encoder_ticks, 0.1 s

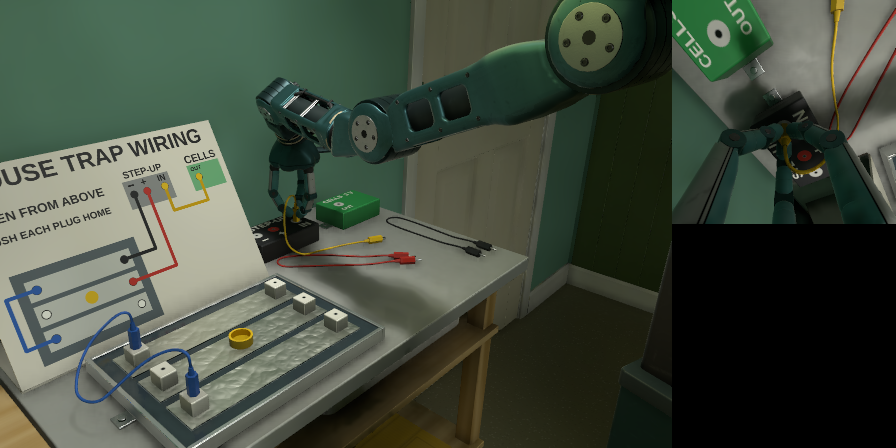R joints -11 58 40 -33 -75 -122, 690 59 65, 0 0 -100, -71 71 0, 6, tips 0 -10 151, 10 6 152, -11 6 152. Torso joints 676. Camera -305 535 510, 80 -45 -40, -50 -87 0
1923,2703,2498,1668,1196,665,6,0,-10,151,10,6,152,-11,6,152,676

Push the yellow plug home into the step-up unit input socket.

1923,2702,2504,1667,1192,663,0,0,-10,152,9,6,152,-10,6,152,676
